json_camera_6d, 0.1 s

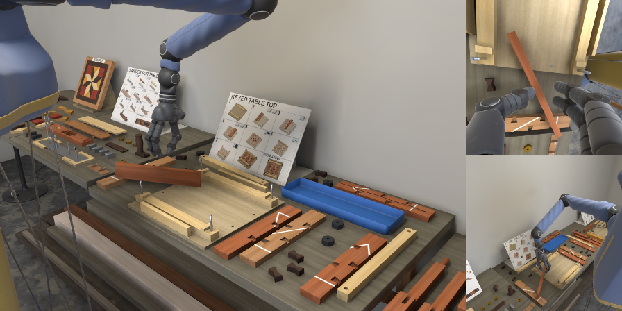R -253 -16 1605, -10 97 20, -63 9 -77, 33, tips 0 -29 177, 15 27 178, -15 27 178. Base. Camera 724, -2 -93 -37
{"arm": {"position": [-0.253, -0.016, 1.605], "rotation": [0.771, 0.206, -0.602, -0.628, 0.092, -0.773], "gripper": 0.033, "thumb": [0.000, -0.029, 0.177], "index": [0.015, 0.027, 0.178], "middle": [-0.015, 0.027, 0.178]}, "base": [0.000, 0.000, 0.000]}

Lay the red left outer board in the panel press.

{"arm": {"position": [-0.255, -0.014, 1.606], "rotation": [0.788, 0.203, -0.582, -0.609, 0.115, -0.785], "gripper": 0.035, "thumb": [0.000, -0.031, 0.177], "index": [0.015, 0.029, 0.178], "middle": [-0.015, 0.029, 0.178]}, "base": [0.000, 0.000, 0.000]}
